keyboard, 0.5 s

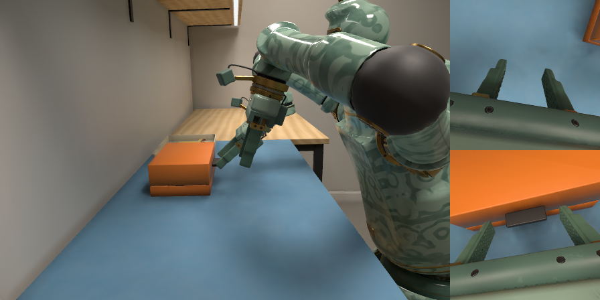R -16 245 886, -74 67 2, 3 1 100, 96. L 35 170 628, -32 95 0, 2 1 100, 53. Base. Camera 1087, -1 24 97, 100 3 0

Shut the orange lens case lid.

R> d58 r35 w28 k1 e5 l8 z10
